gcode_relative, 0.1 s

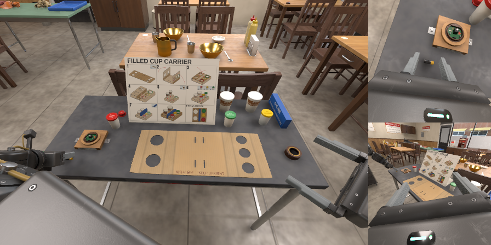R 415 -110 287, 35 93 -7, 91 -32 28, 110. L 241 625 37, 59 29 -76, 44 -90 0, 50. Base. Head 27 46. Camera 122 37 605, 62 32 -72, 45 -89 0

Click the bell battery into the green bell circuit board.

T2 G91 G1 X0.7 Y-0.8 Z-1.2 A0.0 B0.0 C0.0 S39.2
